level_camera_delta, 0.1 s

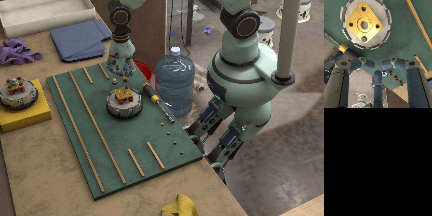R -143 819 1105, 0 100 -1, -69 0 72, 18, tips 0 -17 132, 15 8 133, -15 9 132. Base. Camera 940, 0 67 74, 100 0 0

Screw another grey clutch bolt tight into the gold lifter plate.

R494500525501458500500t500500500i500500500m500501500 B500500500
